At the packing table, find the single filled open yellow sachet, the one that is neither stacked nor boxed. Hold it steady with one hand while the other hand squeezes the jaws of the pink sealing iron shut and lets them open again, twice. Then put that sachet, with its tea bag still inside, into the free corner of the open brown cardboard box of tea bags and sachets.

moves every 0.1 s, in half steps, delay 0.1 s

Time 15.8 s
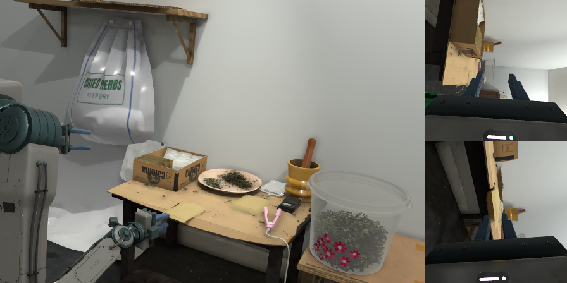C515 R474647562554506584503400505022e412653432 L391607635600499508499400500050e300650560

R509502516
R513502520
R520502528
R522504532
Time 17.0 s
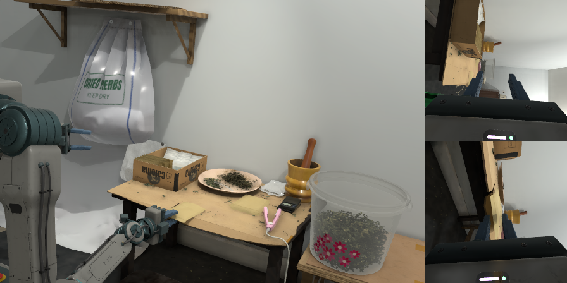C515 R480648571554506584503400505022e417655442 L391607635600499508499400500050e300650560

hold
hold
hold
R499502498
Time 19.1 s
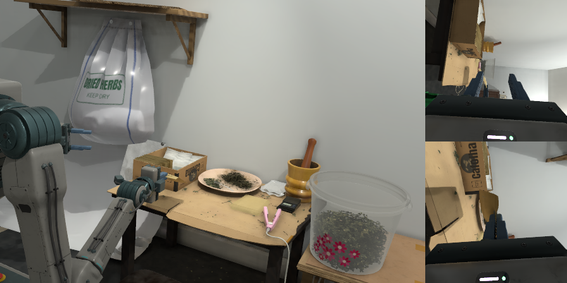C515 R466616588531504595502400503002e422657458 L391607635600499508499400500050e300650560

R407446605504462498500 L550484516
R406448608504462498500 L564478522
R407450605504464500500 L575474525
R414454597504466500500 L575472525
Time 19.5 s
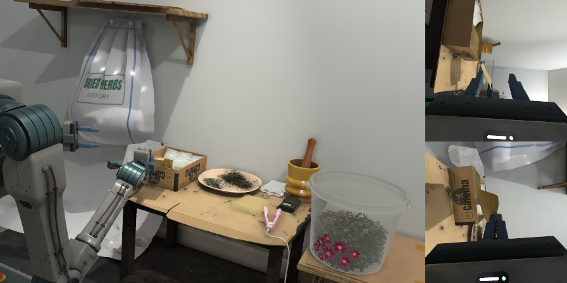C515 R452607605511502599500400502002e414657480 L400604638600499508499400500050e308648562

R423460585503470501500 L570476524
R442470565502476499500 L553480519
R459478545500484500500 L539486513501500502500
R476488527500490500500
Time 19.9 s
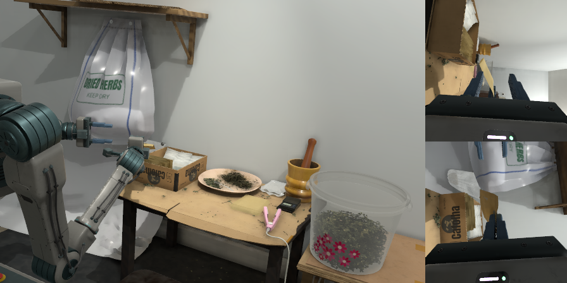C515 R440601618496500600500400500002e407654497 L410600642600499507499400500050e320644566

hold
hold
hold
hold
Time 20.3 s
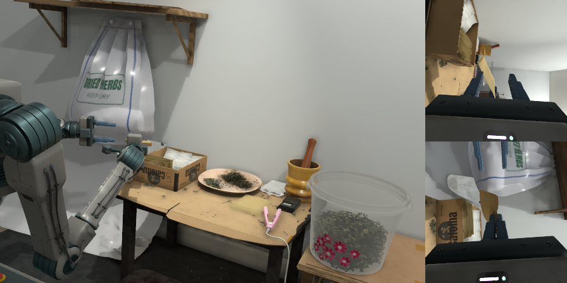C515 R438599620492500600500400500002e406652501 L412600643600500507500400500050e323643567

L502504499496500500500
L504508498490500499500
L508514498481500499500
L512520496474500498500
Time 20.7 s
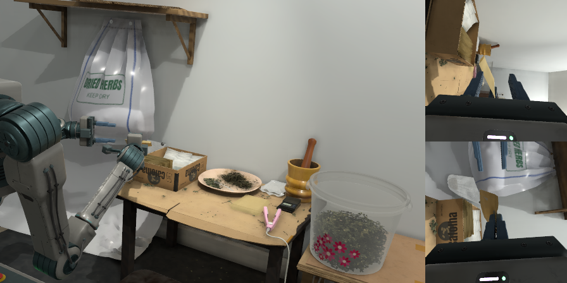C515 R438599620492500600500400500002e406652501 L413600643600500507500400503050e323643567

L516526496467500498500
L518530495460500497500
L519532494457500496500
L522532495457500496500
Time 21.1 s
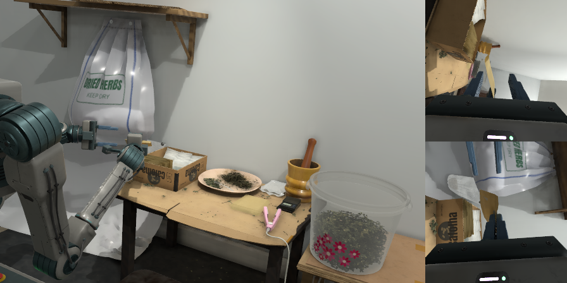C515 R438599620492500600500400500002e406652501 L415604642600500507498402522050e324643565

L529528495462500498500
L537522496467500498500
L547516499477500499500
L556512502486500499500
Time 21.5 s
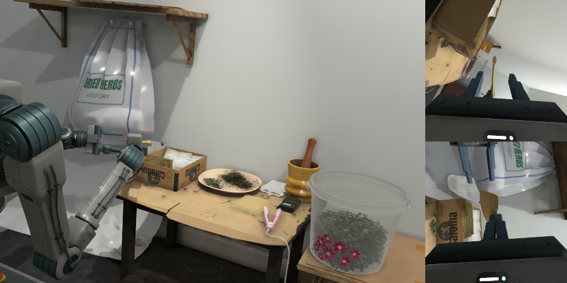C515 R438599620492500600500400500002e406652501 L420608642600500507497409542050e327643563

L558506503
L554502503
L544500501
L530500502
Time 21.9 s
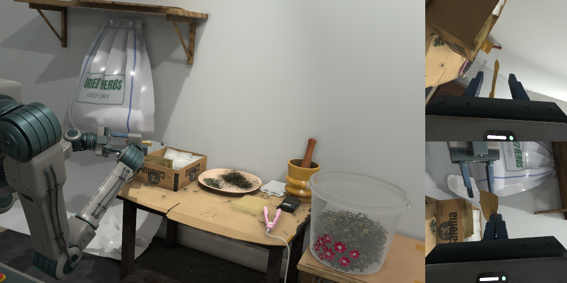C515 R438599620492500600500400500002e406652501 L429609642600499507496411546050e334641563

L518502499
hold
hold
L499500498500500500460
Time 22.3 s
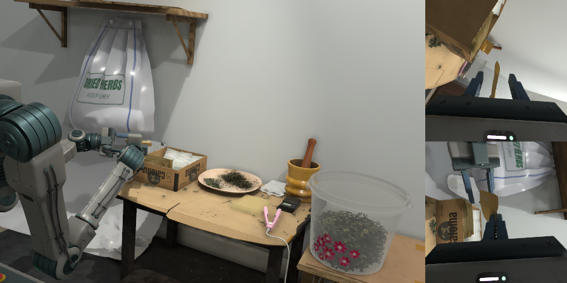C515 R438599620492500600500400500002e406652501 L432610642600500507496411546050e337639563

L499500498500500500460
L499500498500500500460
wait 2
L500500500500500500470
hold
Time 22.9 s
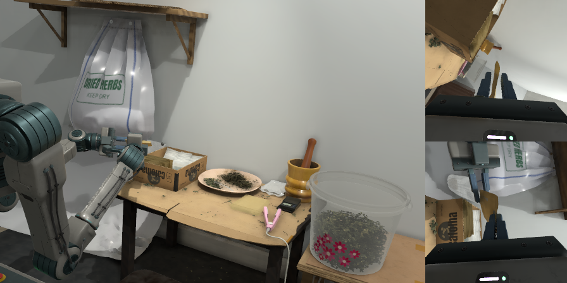C515 R438600620492500600500400500002e406652501 L432609642600500507496411546010e337639563

hold
hold
hold
hold
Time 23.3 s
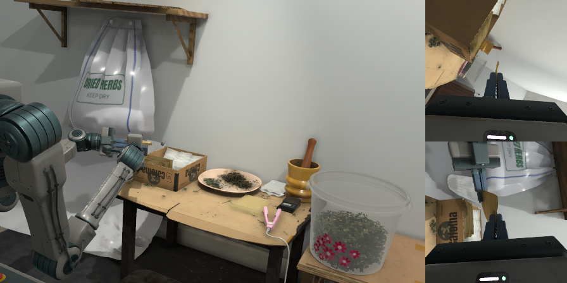C515 R438600620493500600500400500002e406652501 L432609642600500507496411546002e337639563

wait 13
R499500498500500500538
hold
hold
hold
hold
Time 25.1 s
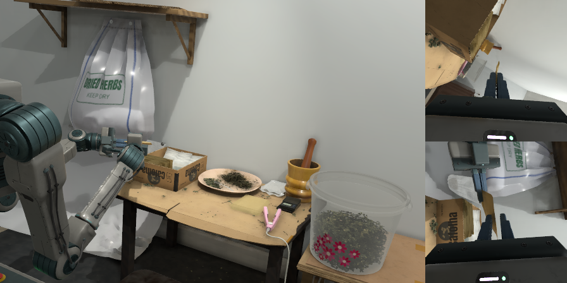C515 R438599620492500600500400500026e406652501 L432609642600500507496411546002e337639563

hold
R499502498
R501502488
R501502477
R507500453
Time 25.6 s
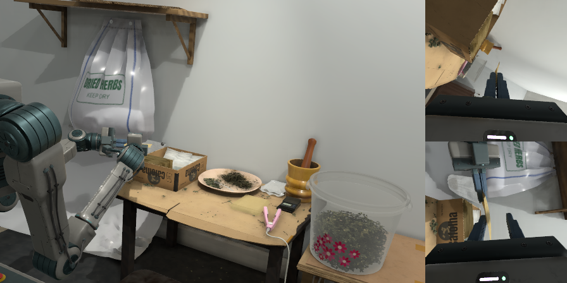C515 R438600620492500600500400500040e406653501 L432609642600500507496411546002e337639563

R513500432500500500503
R533502414500502500500
R557504408500504504509
R588508414495508512500
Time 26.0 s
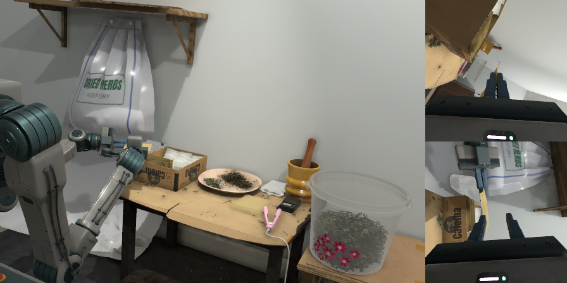C515 R440600611493500600500400500040e411655493 L432609642600500507496411546002e337639563

R617514426490514524505
R640520440485522535500 L499498498506500499500
R654526453480528547505 L498494501517502498500
R662530458478534555500 L498486501533504494500
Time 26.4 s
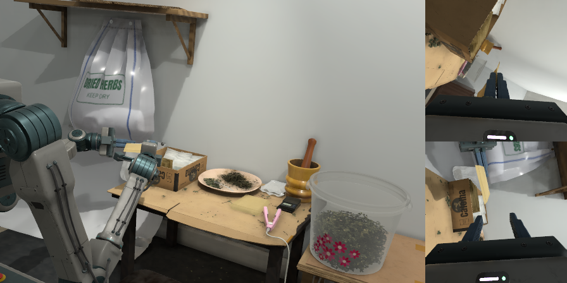C515 R457601598499505600511401505054e435654475 L432609642600500507496411546002e337639563

R663532462475538559505 L499478503550506491500
R665534461474540562500 L501472502566508487500
R665536461474540562506 L501468502578508485500
R665536461475540563500 L499466503584510484500
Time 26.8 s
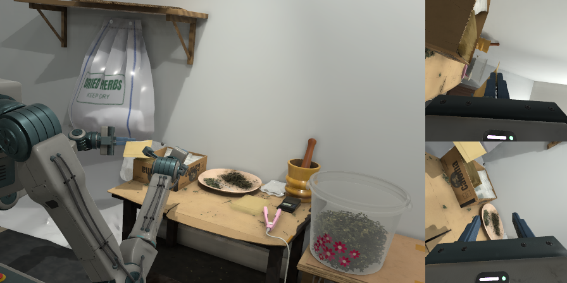C515 R480606593512518598539409512063e459643463 L432607643600495505494404528002e337638565

R662538460473540563505 L498462501588510482500
R662536458473540563500 L498462501590510481500
R659536457473540563505 L498464501590510481500
R659536457473540563500 L498464501591510483500
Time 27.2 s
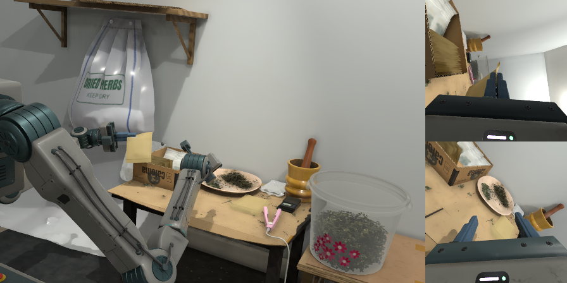C515 R510613586523541588574434512074e476629459 L433600643599486493484404477002e337635571

R656536456473540563506 L498464501591510483500
R654534457473540563500 L498466501591510483500
R650534458474540562500 L498468501591512483500
R638530461476536556500 L498470501591512483500
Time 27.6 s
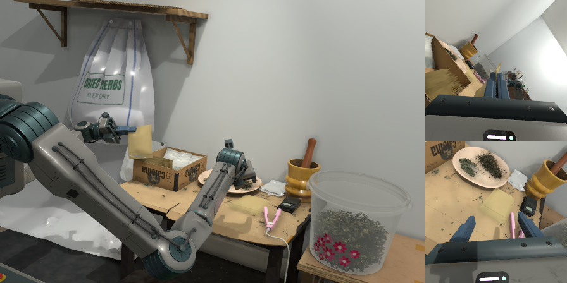C515 R536619579523562575594465501085e486619463 L433595643596483479474429435002e338629578

R622528466477532551500 L498468501591512483500
R592522473482524539500 L498470501591510483500
R565516481487518527500 L496470502591510483500
R537508489492510515500 L496474502584510482500
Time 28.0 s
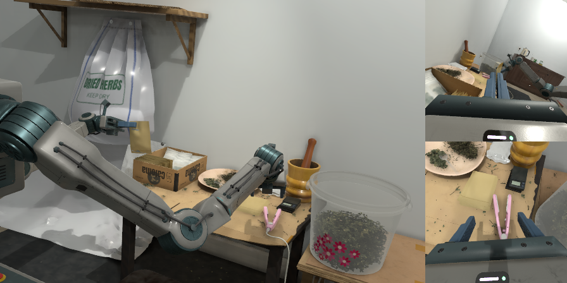C515 R557623573514577562599494485085e491611476 L433590644593488466464472411002e339620586

L496476502574508485500
L498482501558506489500
L498486501544504492500
R499500498
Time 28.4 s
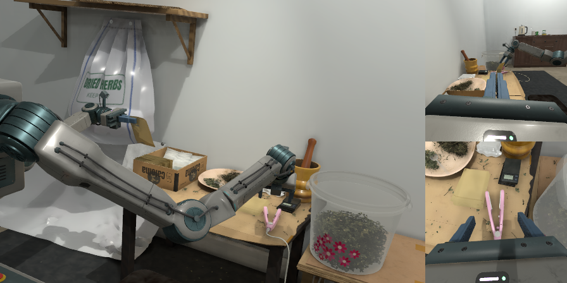C515 R562624572511580559598501481085e492608481 L432586644591497458459515410002e341613591

L498496501512502498500
hold
hold
hold
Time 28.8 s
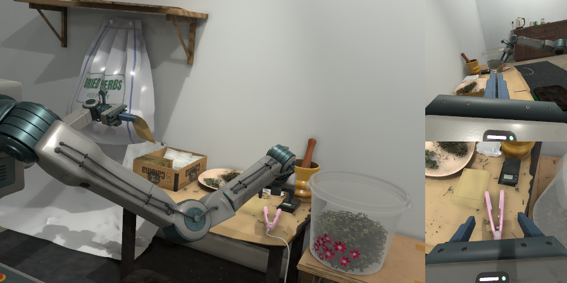C515 R562625572511580559598500481085e492608481 L432585644590500457458526413002e341611592

hold
hold
R498498501
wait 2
R500510504500502500500
R499524512500502500497
R501546522500504500500
R503564530
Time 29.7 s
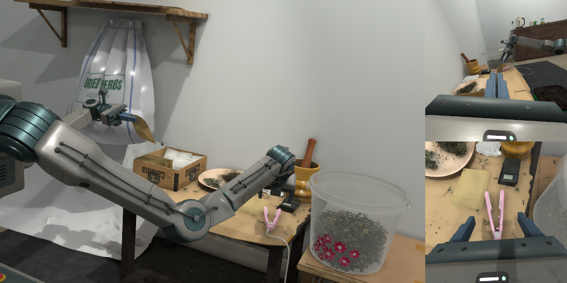C515 R562626573512580559598500480085e492608482 L432584644590501457458526413002e341611592

R503578535500504500500
R501584536499504498496
R501576531
R502562524
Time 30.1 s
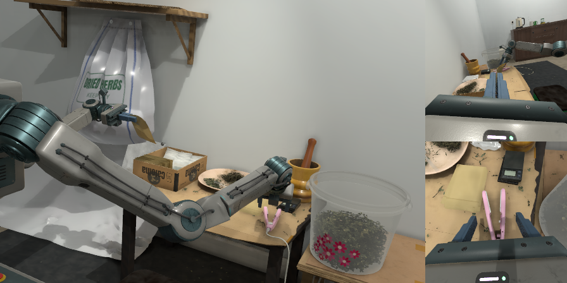C515 R562637578512580559598501479078e489611487 L432585644590501457458526413002e341611592

R502542517
R500528509500502500500
R500514504
hold
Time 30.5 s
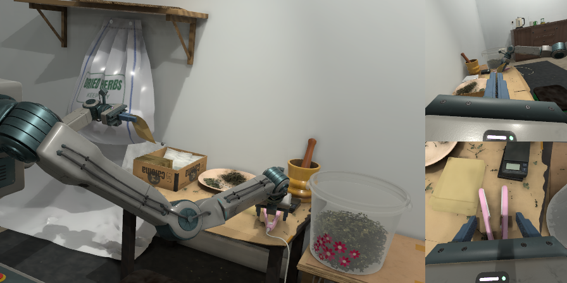C515 R563646581513580558597500478078e487613491 L432585644590501457458526413002e341611592

hold
R500500500500500500460
R500500500500500500460
R500500500502500499460
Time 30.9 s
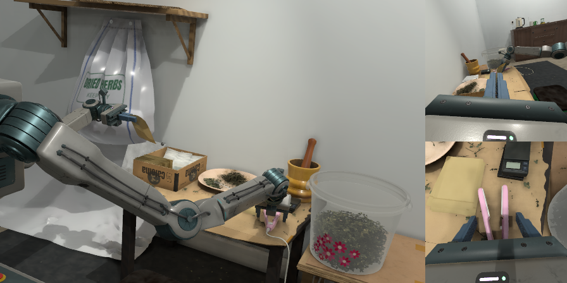C515 R563646582514580558597500477078e486613492 L432585644590500457458526413002e341611592

R497500499502500499460
R497500499500500500466
hold
hold
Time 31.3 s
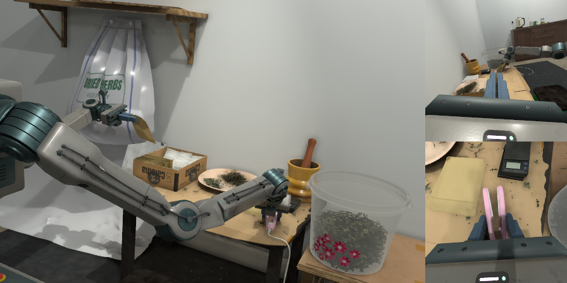C515 R563647582514580559597500477039e486613491 L432585644590500457458526413002e341611592

hold
hold
hold
hold
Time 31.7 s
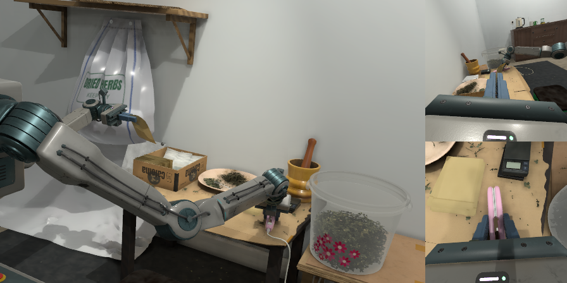C515 R563647582513580558597500477028e486613492 L432585644590500457458526413002e341611592

hold
R500500500500500500538
hold
hold
hold
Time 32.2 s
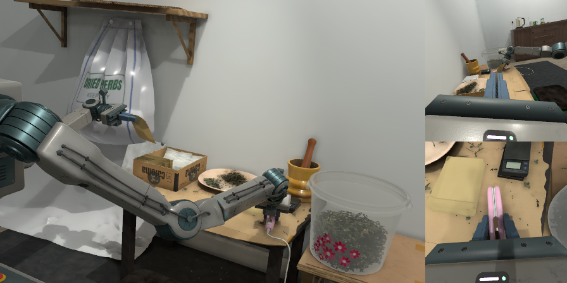C515 R563647582513580559597500477031e486613492 L432585644590500457458526413002e341611592

hold
hold
R499498498
hold
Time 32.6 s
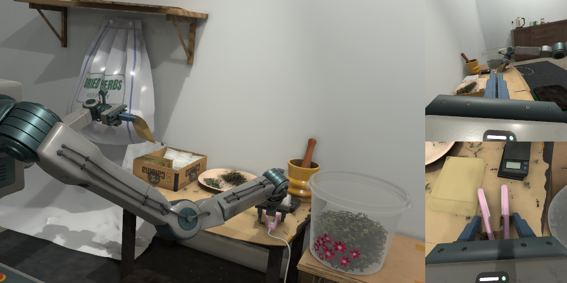C515 R563647582513580558597500477066e486613492 L432585644590500457458526413002e341611592

R499498498502500499460
R499500498502500499460
R500500500500500500460
R500500500499500498460
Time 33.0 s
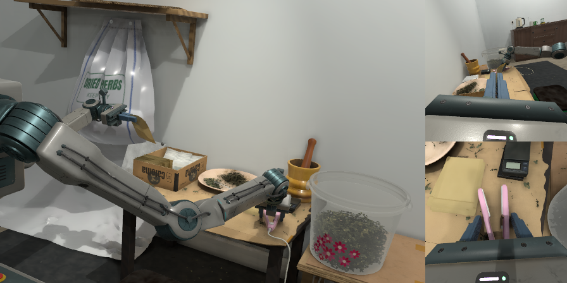C515 R563646582514580559597500477049e486613491 L432585644590500457458526413002e341611592

R498500501
hold
R497500499500500500500
hold
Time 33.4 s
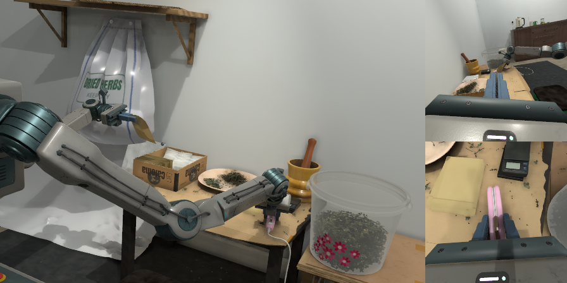C515 R563646582514580559597500477028e486613492 L432585644590500457458526413002e341611592

hold
hold
R500500500500500500540
R500500500500500500540
R500500500500500500540
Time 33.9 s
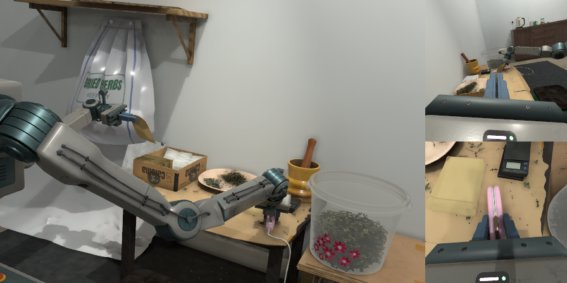C515 R563646582514580559597500477028e486613492 L432585644590500457458526413002e341611592

R500500500500500500540
R497500499500500500521
hold
hold
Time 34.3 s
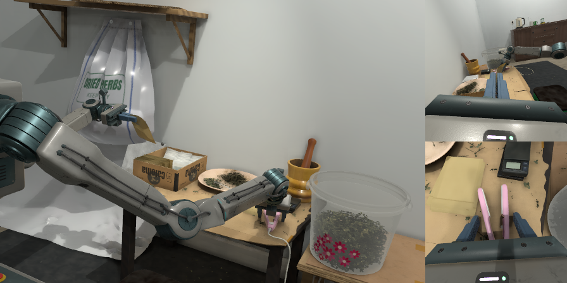C515 R563647582513580559597500477068e486613492 L432585644590500457458526413002e341611592

hold
R500498500
hold
hold
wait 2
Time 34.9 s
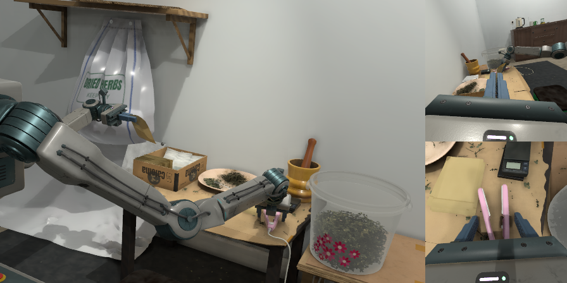C515 R563646582513580559597500477072e486613492 L432585644590500457458526413002e341611592

hold
R498490496
R497478495
R492458493502498499500
